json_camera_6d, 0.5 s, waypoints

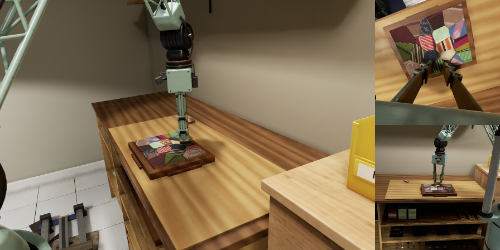R -14 28 971, 6 94 34, 1 -34 94, 39. Base. Camera 1230, -7 -94 -33
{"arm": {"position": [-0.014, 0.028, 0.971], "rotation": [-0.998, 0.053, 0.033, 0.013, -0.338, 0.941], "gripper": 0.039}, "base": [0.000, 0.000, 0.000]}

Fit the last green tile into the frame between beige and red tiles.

{"arm": {"position": [-0.011, 0.035, 0.971], "rotation": [-0.998, 0.066, 0.017, -0.006, -0.334, 0.943], "gripper": 0.001}, "base": [0.000, 0.000, 0.000]}
